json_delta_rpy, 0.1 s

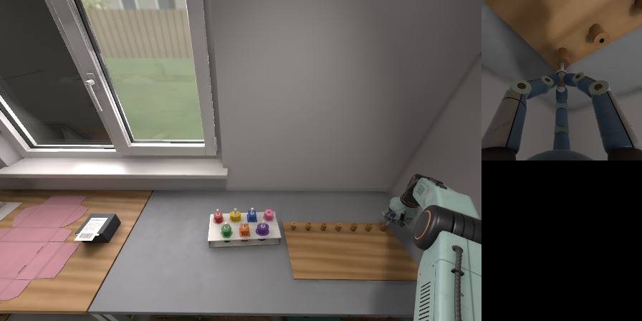R 602 -452 102, 20 -15 -97, 90 42 12, 9, tips 0 -12 147, 10 5 147, -12 7 147. Base. Camera 57 213 799, 81 3 -58, 4 -100 0

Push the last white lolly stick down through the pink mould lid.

{"arm": {"position": {"x": 0.0, "y": 0.1, "z": 0.6}, "grip": 0.00, "thumb": {"thumb_x": 0.0, "thumb_y": 1.9, "thumb_z": -1.0}, "index": {"index_x": -2.1, "index_y": -1.1, "index_z": -1.5}, "middle": {"middle_x": 2.0, "middle_y": -1.1, "middle_z": -1.5}}}
